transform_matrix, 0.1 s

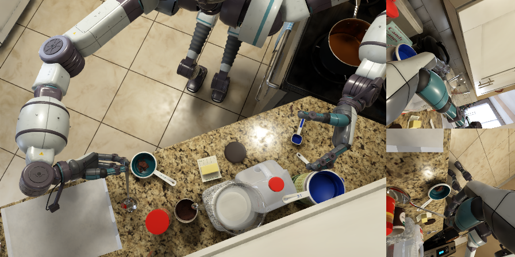R 803 -35 163, -37 92 -16, -50 -34 -80, 0, tips 22 50 153, 35 66 154, 10 68 155. L 529 448 338, 57 -80 16, -82 -56 11, 119, tips 21 14 152, 30 -130 154, 6 -130 154. Camera 786 211 1101, -20 -9 -98, -40 92 0
right matrix: 0.785 -0.500 -0.367 0.803 0.213 -0.339 0.917 -0.035 -0.582 -0.797 -0.160 0.163; gripper: 0.000; thumb: 0.022 0.050 0.153; index: 0.035 0.066 0.154; middle: 0.010 0.068 0.155
left matrix: -0.002 -0.820 0.573 0.529 0.191 -0.562 -0.804 0.448 0.982 0.108 0.157 0.338; gripper: 0.119; thumb: 0.021 0.014 0.152; index: 0.030 -0.130 0.154; middle: 0.006 -0.130 0.154

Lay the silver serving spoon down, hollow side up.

right matrix: 0.871 -0.265 -0.414 0.824 0.306 -0.367 0.879 -0.046 -0.385 -0.892 -0.238 0.123; thumb: 0.024 0.072 0.144; index: 0.031 0.052 0.148; middle: 0.008 0.058 0.150
left matrix: -0.001 -0.820 0.573 0.530 0.191 -0.563 -0.804 0.447 0.982 0.108 0.157 0.338
